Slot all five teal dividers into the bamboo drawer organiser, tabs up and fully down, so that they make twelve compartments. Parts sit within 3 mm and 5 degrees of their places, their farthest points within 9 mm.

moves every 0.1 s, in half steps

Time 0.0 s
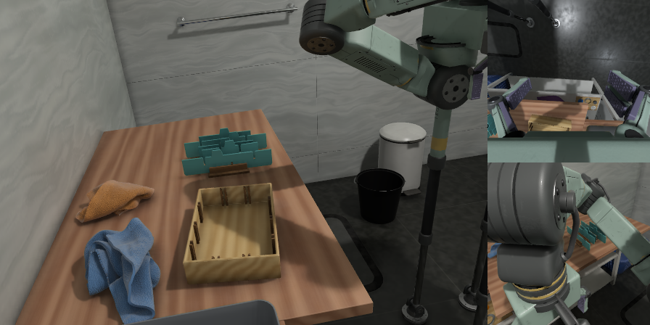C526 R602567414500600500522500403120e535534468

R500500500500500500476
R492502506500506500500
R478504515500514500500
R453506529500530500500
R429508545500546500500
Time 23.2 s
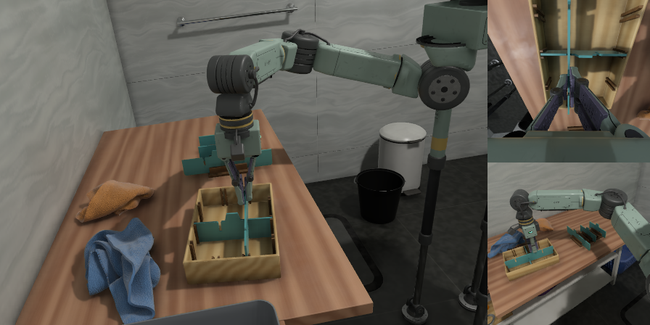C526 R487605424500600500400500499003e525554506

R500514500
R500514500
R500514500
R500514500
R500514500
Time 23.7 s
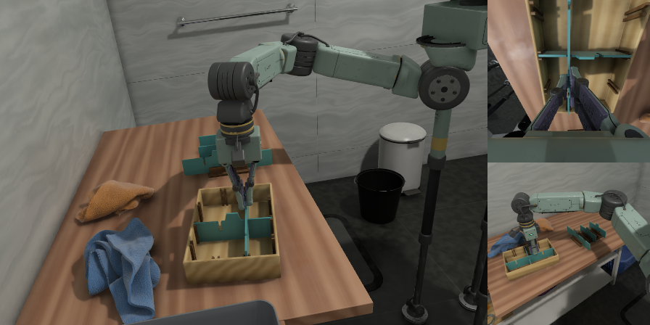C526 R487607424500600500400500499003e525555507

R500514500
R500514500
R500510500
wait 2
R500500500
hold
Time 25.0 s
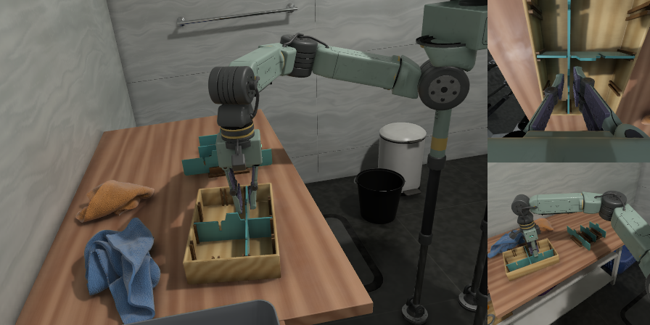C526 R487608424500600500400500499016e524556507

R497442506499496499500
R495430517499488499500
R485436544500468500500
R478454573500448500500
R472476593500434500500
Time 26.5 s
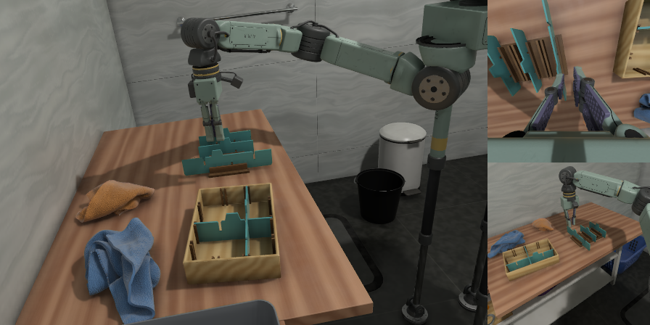C526 R469594485501600500494500400016e538555539

R487518546501466501500e515494519
R493520524501480501500
R497518509
R500512500
R500504500500500500500
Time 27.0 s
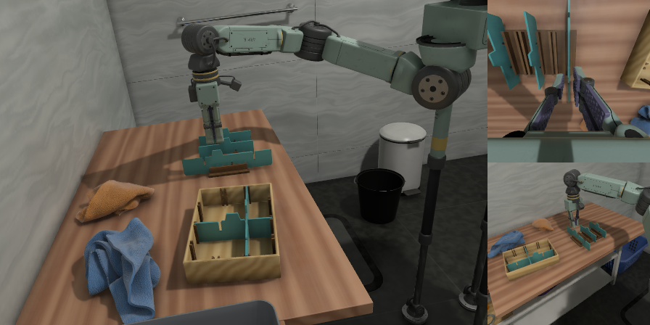C526 R467599491500600500510500400016e539555542

hold
hold
hold
R499512499
R499524499
R500530500
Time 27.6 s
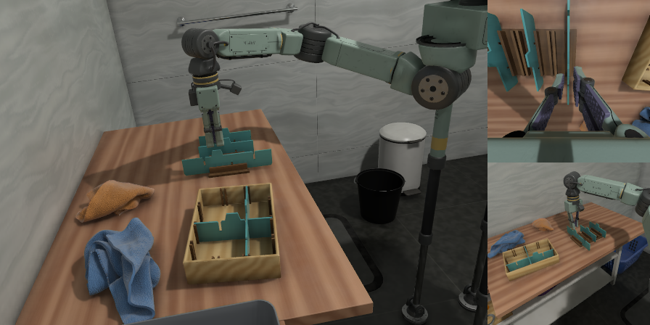C526 R467602491500600500510500401016e539556543

R499530501
R499530501
R500528500
R500522500
R500514500500500500484
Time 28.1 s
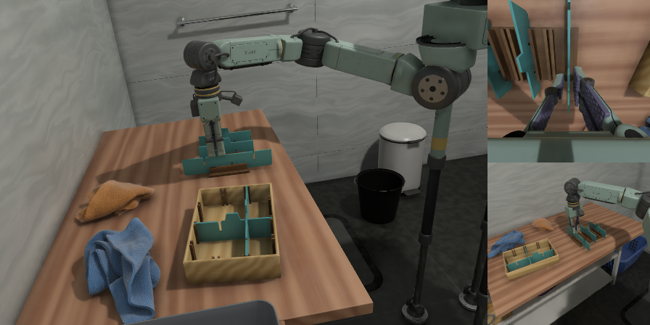C526 R467609491500600500510500400016e539560544

hold
R500502500
hold
hold
hold
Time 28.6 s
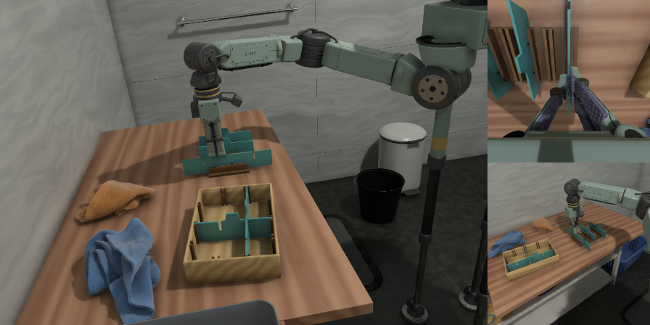C526 R467609491500600500510500400003e539560544

hold
hold
R500498500
R500484500
R500466500
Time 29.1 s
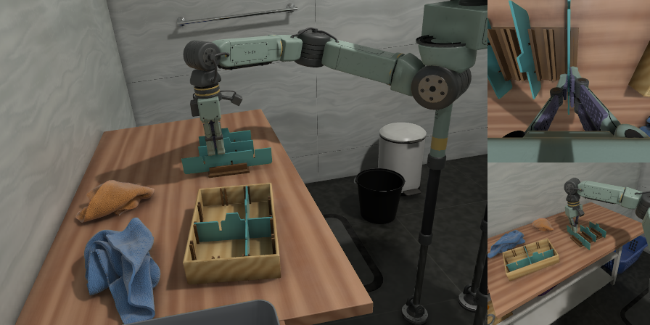C526 R467607491500600500510500400003e539560544

R500442500
R500424497500502500500
R501420487500508500500
R504432470500520500500
R506456442500540500500
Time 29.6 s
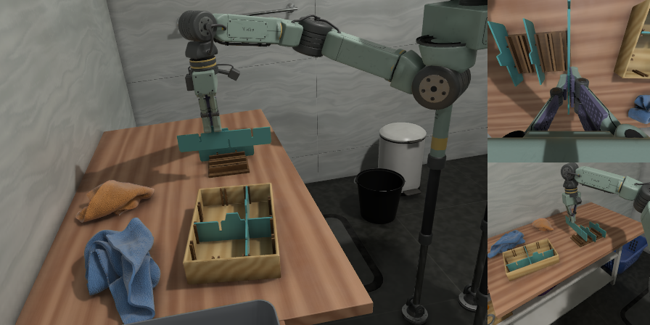C526 R467589487500600500499500400003e539551539

R509476415500560500500
R509492401503570500500
R512498395500574500500
R512500395500574500500
R512500395499576501500
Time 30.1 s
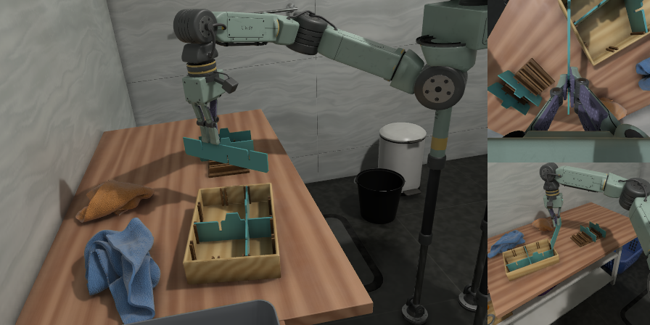C526 R470588461500600501440501420003e533546525

R512500395499576501500
R512500395500576500500
R510500396500574500500
R510502402499570501500
R509506412499564501500
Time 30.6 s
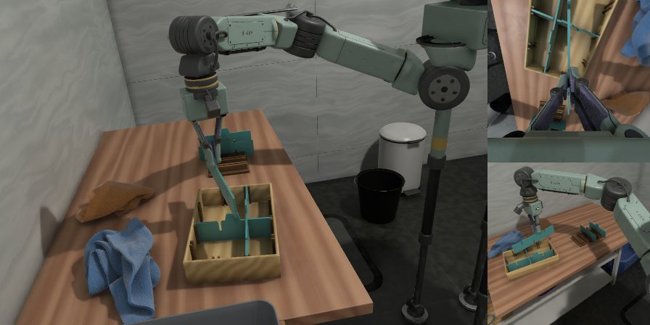C526 R472588434500600500403500474003e528543505

R508512425499554501500
R504526449500538500500
R504534470500524500500
R501532487
R501522496
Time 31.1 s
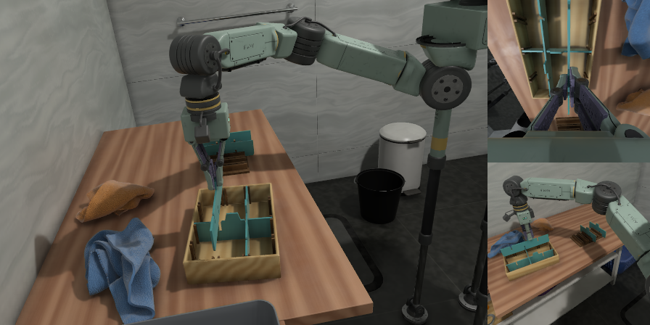C526 R473595424500600501400500499003e527545496

R500510500
hold
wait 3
R500502500
R499506501
R499510501
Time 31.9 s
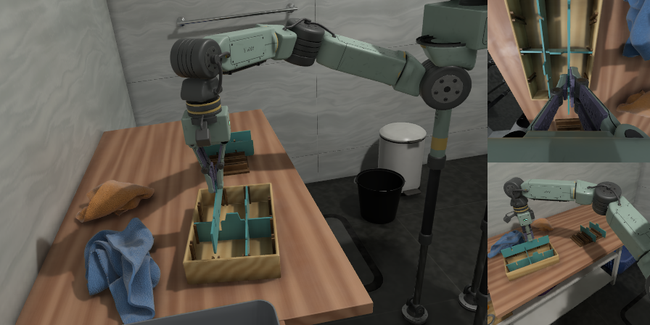C526 R473596424500600500400500499003e526546497

R501512501
R501512501
R500510500
R500510500
R500512500
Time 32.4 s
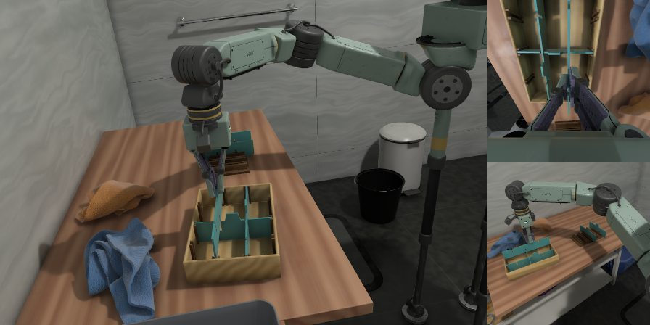C526 R473599424500600500400500499003e526547497

R500514500
R500514500500500500500
R500514500
R500514500
R500514500
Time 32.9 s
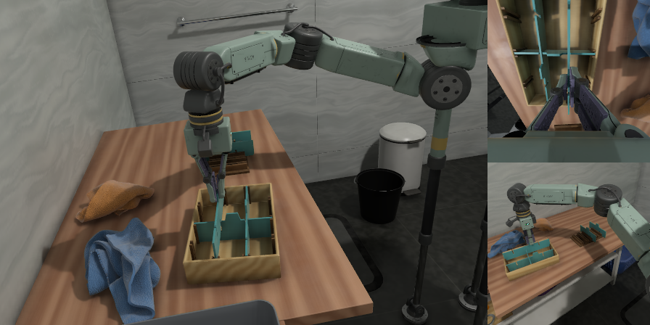C526 R473602424500600499400500499003e525549499

R500514500
R500514500
R500514500
R499514499
R500514500
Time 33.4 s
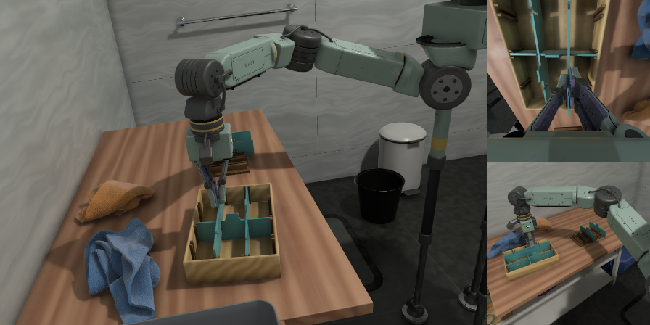C526 R473605424500600499400500499003e525550499

R500514500
R500514500
R500514500
R500514500
R500514500
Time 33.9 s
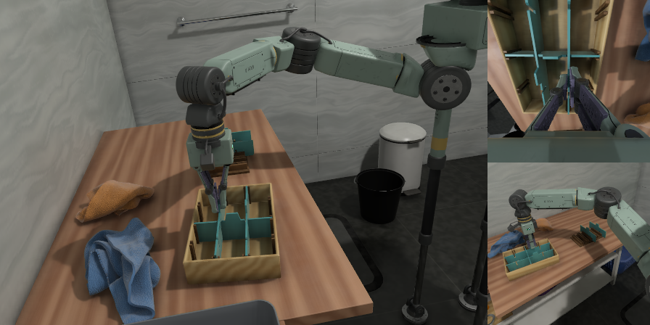C526 R473608425500600499400500499003e525551499

R500512500
R500508500
hold
hold
R500500500
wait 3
R500502500500500500510
hold
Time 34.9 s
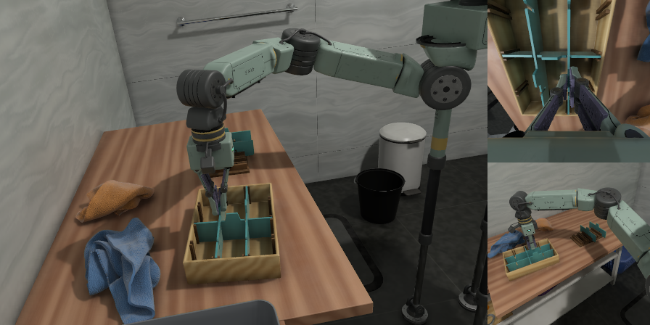C526 R473610425500600499400500499003e524552500

R500486500
R500464500501502499500
R500438508500506500500
R499426524500512500500
R497436561501530501500
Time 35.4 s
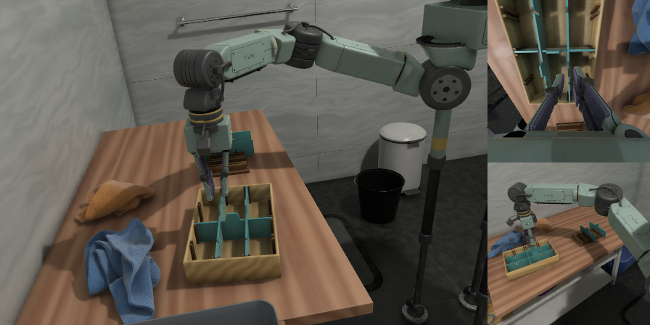C526 R473599427500600500400500503016e526547500

R498460595501546499500
R494482622500558500500
R496494632500564500500e526500603
R497498633500566500500e529508600
R496502634500566497500
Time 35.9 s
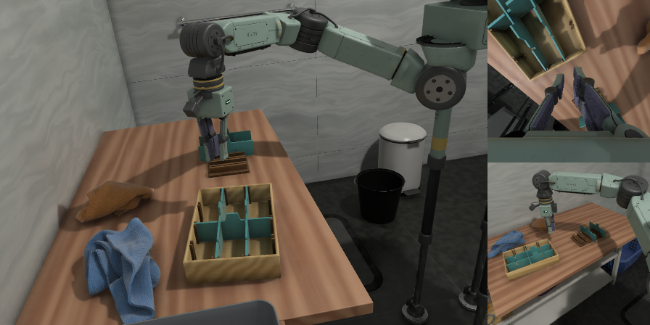C526 R473593456499600500414499551016e533543523

R495500633501566499500
R494500630501566499500
R496500629500564500500e540514574
R496502629500562500500e538520570
R497504622501558499500
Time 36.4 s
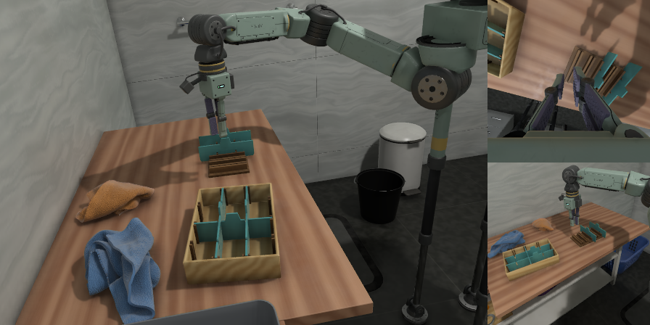C526 R472593491499600499458500591016e545545544

R498506603501552499500
R498512581501540499500
R497518561500530500500
R498520534500518500500
R500518511
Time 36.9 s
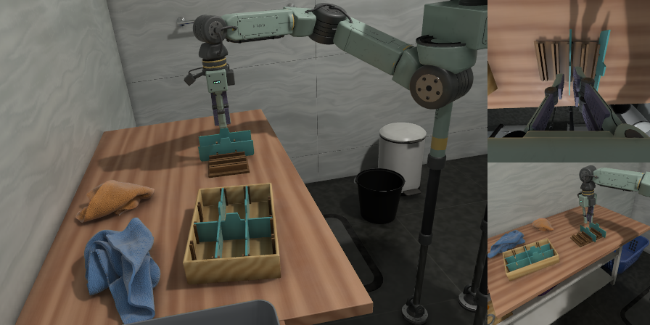C526 R471597511500600499490501600016e551545552

R500512500
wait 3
R500500500
hold
hold
R500512500
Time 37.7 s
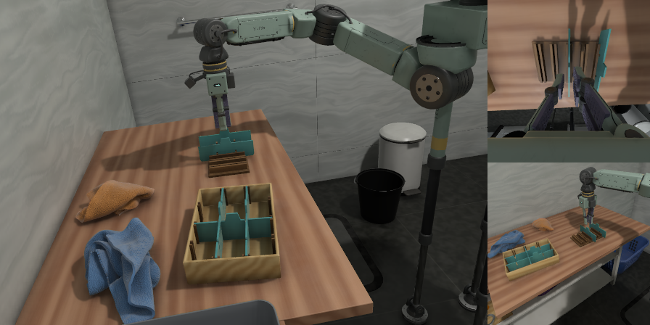C526 R471598511500600500490500600016e551546552

R500524500
R500532500
R500532500
R500530500
R501528501
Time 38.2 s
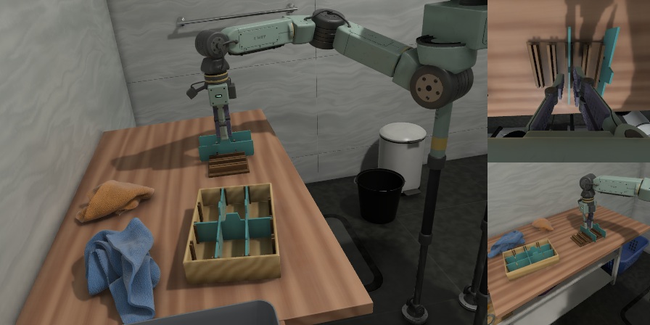C526 R471606511500600500490500600016e551549553

R501522501
R500514500500500500484
R499508499
hold
R500500500
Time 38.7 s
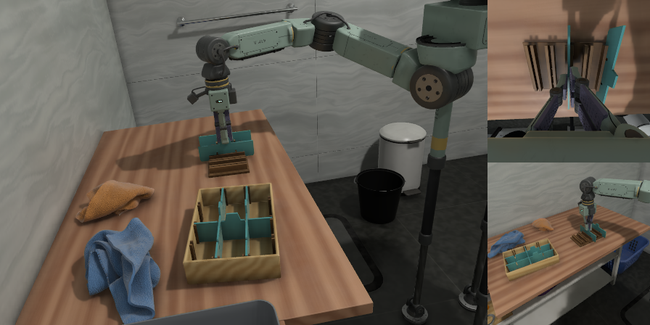C526 R471609511500600500490500600003e551551554

hold
hold
hold
hold
R500496500
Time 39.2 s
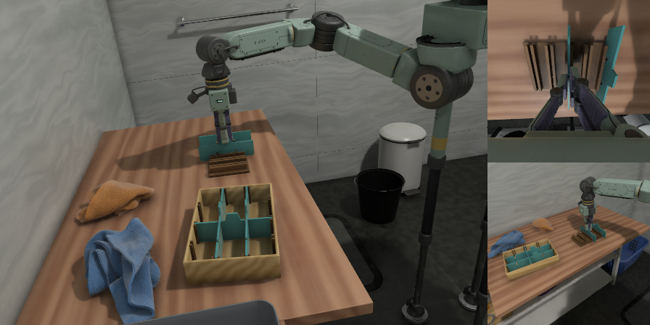C526 R471609511500600500490500600003e551551554

R500482500
R500464500
R500440500
R500424497
R500422483
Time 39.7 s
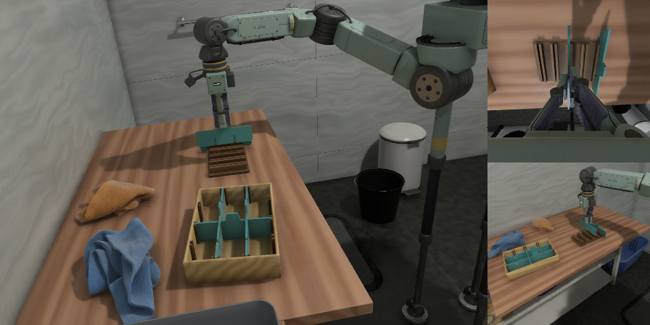C526 R471595510500600500490500600003e551546552

R503436462
R507460429501502499500
R509478398
R511492378500502500500
R511498370e455512449
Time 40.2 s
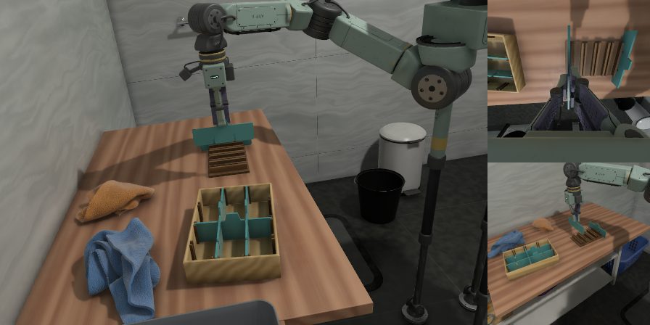C526 R473587487500600500492500600003e546539542

R511500370500504500500e452516440
R511502370500504500500e453510430
R511500370
R511500370499502501500
R513500368499504501500
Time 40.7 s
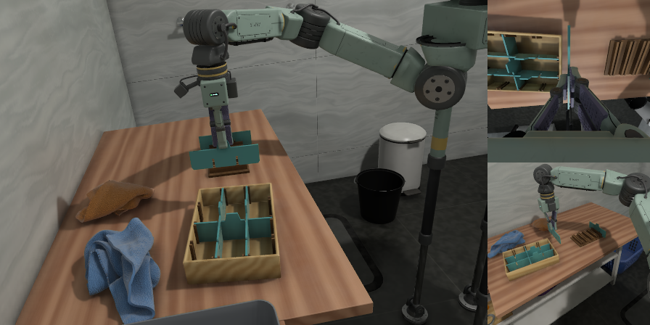C526 R476588452500600501494499600003e534541522

R511500370
R513500368499502501500
R513500371499504501500
R511502372
R509504378500502500500
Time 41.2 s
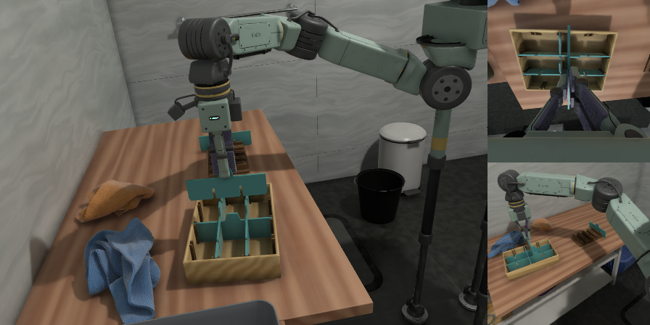C526 R479588421500600500497500600003e528542495

R507508394500502500500
R509514409499502501500
R507524438
R503532459
R498530484
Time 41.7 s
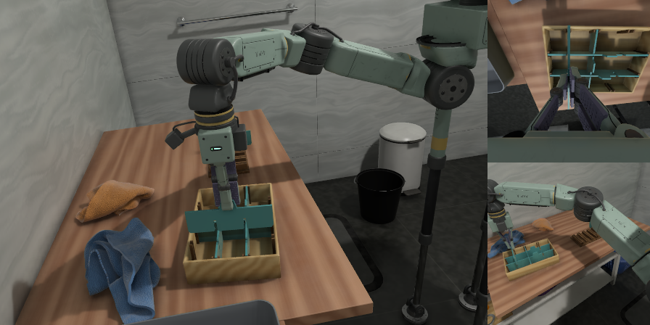C526 R481594400500600500498500600003e528546476

R498522496
R501510501
hold
hold
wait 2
R499502499
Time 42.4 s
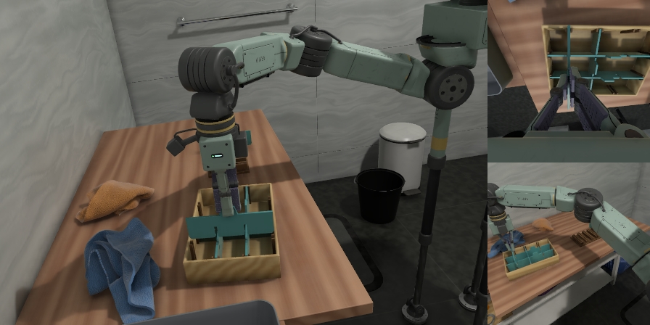C526 R481596400500600500498500600003e527547476

R499506499
R499510499
R500512500
R500512500
R500512500
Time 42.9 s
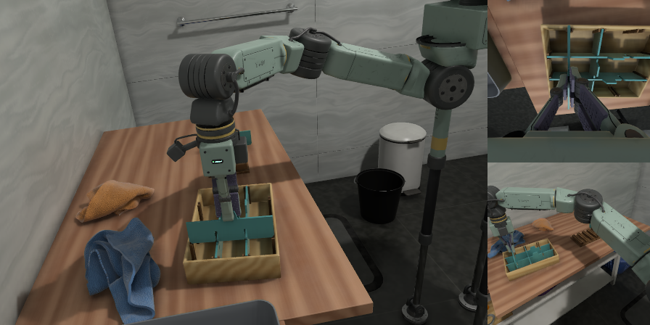C526 R480598399500600500498500600003e527548476

R500512500
R499512501
R500512500
R500514500
R500514500
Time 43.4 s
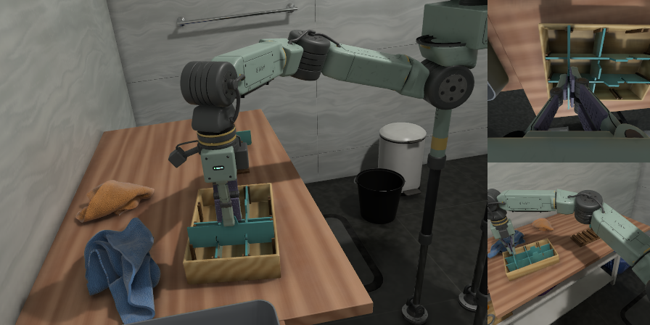C526 R481601399500600500498500600002e526550477

R500514500
R500514500
R500514500
R500516500
R500516500
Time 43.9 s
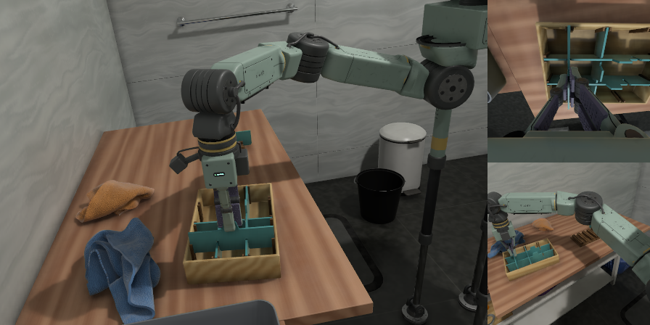C526 R480604399500600500498500600002e526551477

R500516500
R500514500
R500514500
R500514500
R500514500
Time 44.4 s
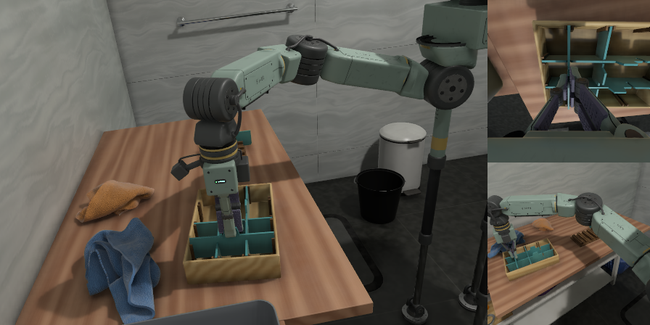C526 R480607400500600500498500600002e525552478

R500514500
R500514500
R500514500
hold
hold
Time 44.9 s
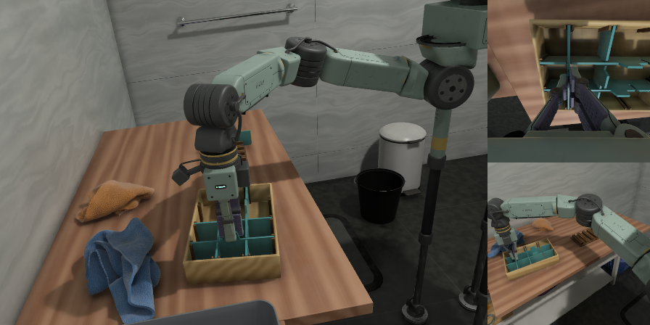C526 R480610400500600500498500600003e525554478

hold
R500500500
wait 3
R500502500500500500510
hold
R500504500
hold
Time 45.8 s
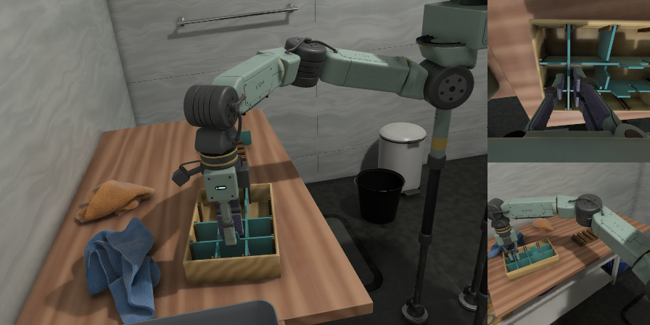C526 R480610400500600500498500600016e525554478

R500496500
R500478500
R500458503
R500436511
R497428533
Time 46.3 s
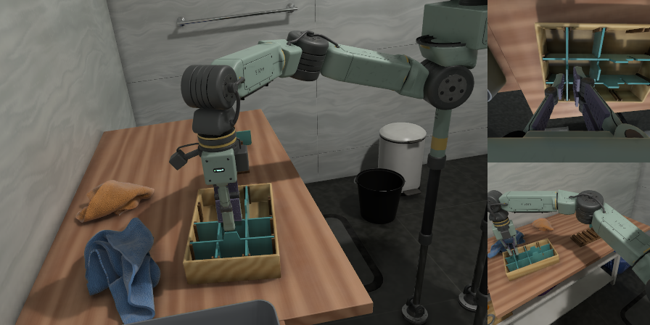C526 R480602400500600500498500600016e526550478

R493440571
R490462604500498500500
R489482625
R487494632501498499500
R488500635501498499500
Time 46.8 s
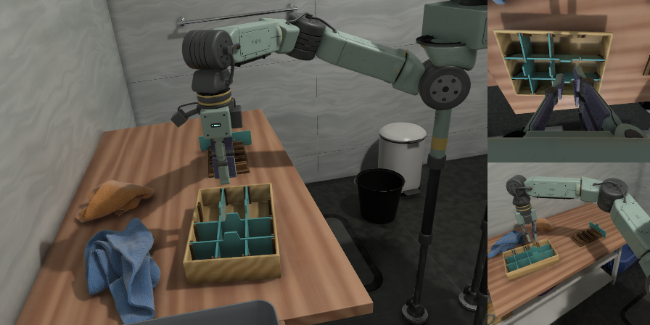C526 R478593426499600500497500600016e528544502

R488502637501496499500
R488500637
R488500635
R489500630501498499500
R489500633
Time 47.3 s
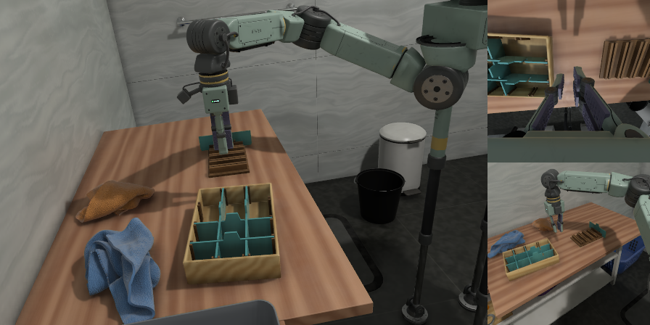C526 R475593465500600500494500600016e536543528

R489500633500496500500
R488500637
R488500635
R487500632501498499500
R487502632
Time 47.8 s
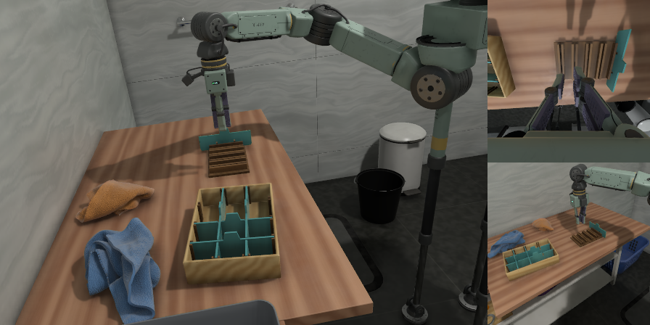C526 R472593497500600500492500600016e547545547

R487502626500498500500
R490504618500498500500
R491508599
R492514581503498500500
R496518557
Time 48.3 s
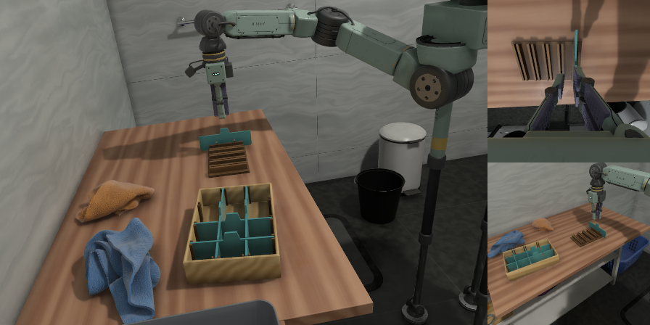C526 R470595527500600500490500600016e554548556

R498520528
R499518510
R499510501500500500500
hold
hold
hold
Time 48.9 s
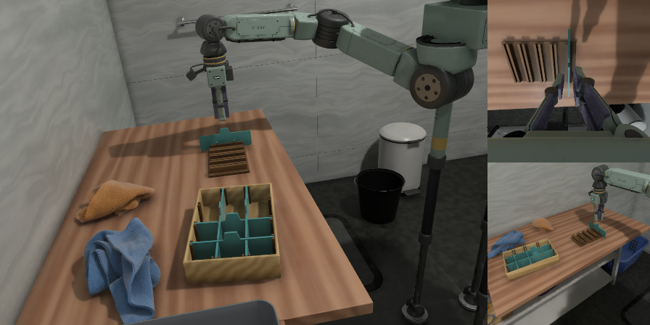C526 R470598530500600500490500600016e555550557

hold
R500512500
R501524501
R501532501
R500532500
R499530499
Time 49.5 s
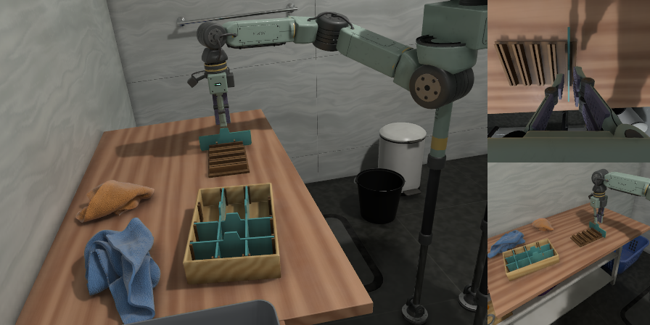C526 R470603530500600500490500600016e555552558

R500528500
R500524500
R500516500500500500484
hold
hold
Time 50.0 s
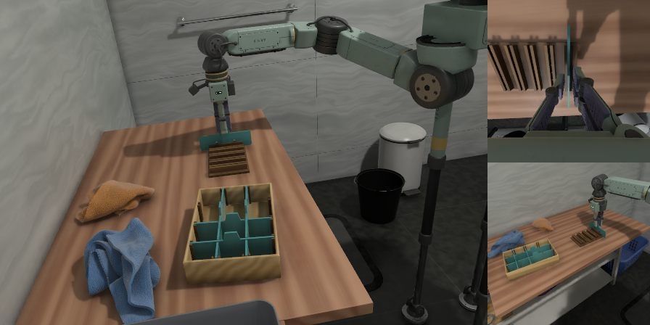C526 R470609530500600500490500600014e555555559

hold
hold
hold
hold
hold
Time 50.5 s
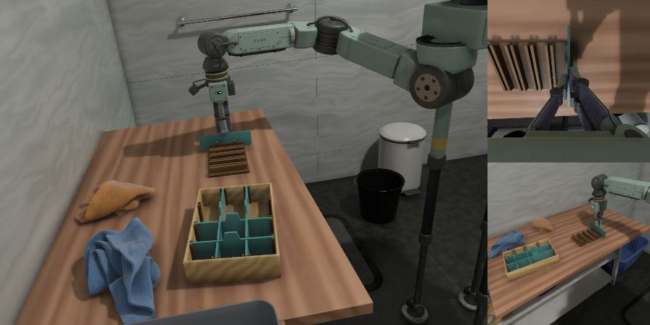C526 R470609530500600500490500600003e555555559

R500498500
R500484500
R500464500
R501438499
R500424497
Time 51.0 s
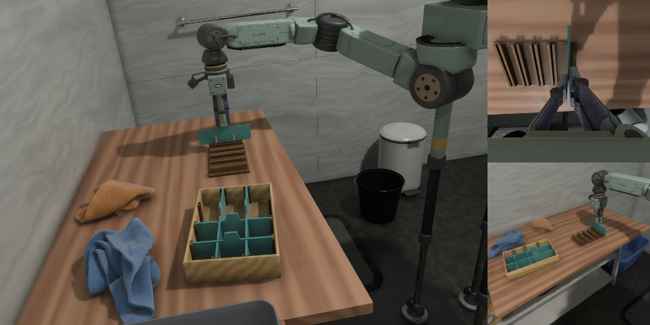C526 R470602530500600500490500600003e555552558

R501424484
R503438465
R508458430500502500500
R512476398
R513488377500504500500
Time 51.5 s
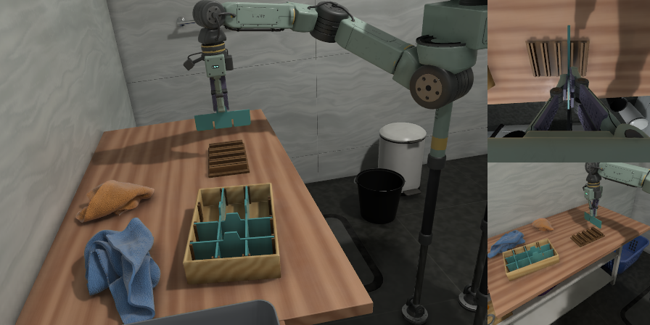C526 R471588519500600500491500600003e552544552

R514498372
R515502371500504500500
R515500371
R514500372499504499500
R514500370
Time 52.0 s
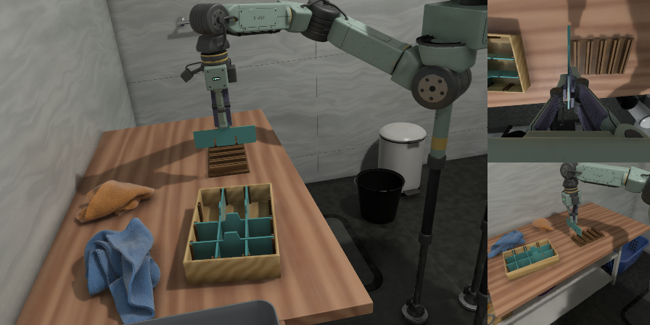C526 R474587486500600501494499600003e543541539

R515500368500504500500
R517500369
R516502377499502501500
R513504382497502500500
R510508394499504501500
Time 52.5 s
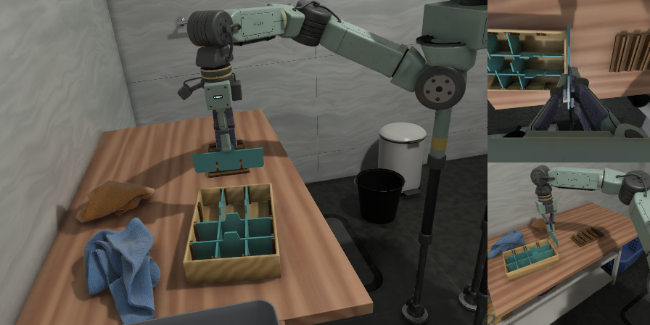C526 R479588449500600501497499600003e534539519

R509514409
R507524438
R505532463
R501530484
R501522493
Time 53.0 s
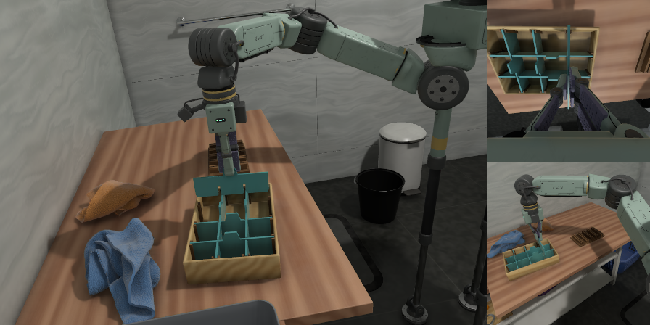C526 R480594434500600501498499600003e530542509

R501510499
hold
R499500501
hold
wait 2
R500502500
